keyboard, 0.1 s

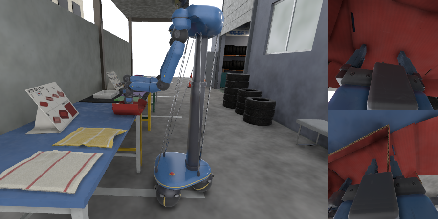R -340 375 1630, 0 100 0, 26 0 97, 38. L -289 417 1478, 0 100 0, 4 0 100, 94. Base. Camera 1232, 1 26 97, 100 -3 0

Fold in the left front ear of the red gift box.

R> d4 r8 w9 q3 x1
